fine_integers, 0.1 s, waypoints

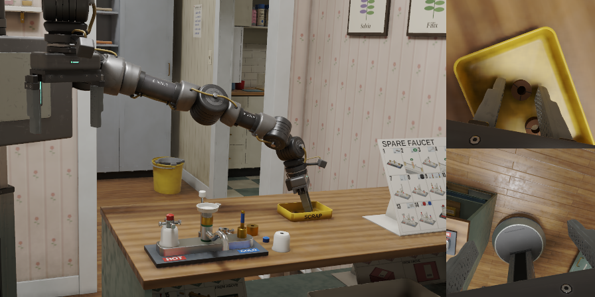R 599 -157 397, 0 0 -100, 0 -100 0, 110. L 505 812 20, 30 17 -94, 48 -88 0, 38. Base. Camera 1433 -717 550, -64 75 -19, 76 65 4
59912,-15669,39735,-31415,0,2,11000,50495,81154,2044,-29168,-7480,-5133,3752,0,0,0

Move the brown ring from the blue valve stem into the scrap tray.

59925,-15658,39723,-31415,0,4,11000,50537,81180,2100,-29148,-7477,-5150,3750,0,3,-1
